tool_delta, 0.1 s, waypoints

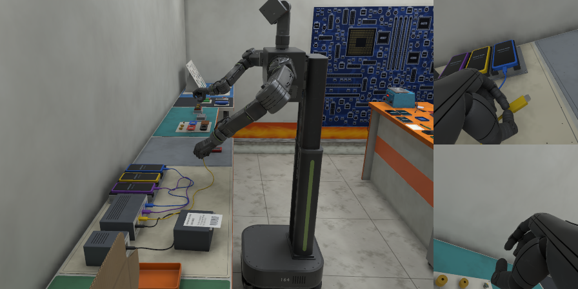R -128 483 2113, -50 84 22, -72 -54 44, 7, tips 15 25 91, 15 53 92, 6 37 62, -8 34 55, -18 33 50. L -72 590 1457, -11 92 38, 97 2 25, 0, tips 15 -31 90, 16 -44 91, 5 -37 57, -8 -34 51, -18 -34 46. Base. Camera 681, 0 34 94, 100 1 0

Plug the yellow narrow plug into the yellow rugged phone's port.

R500500501501500501501t500500500i499501500m500500500l500500500 L480448487513505470500t501496498i501504498m500500500r500501501l500500500
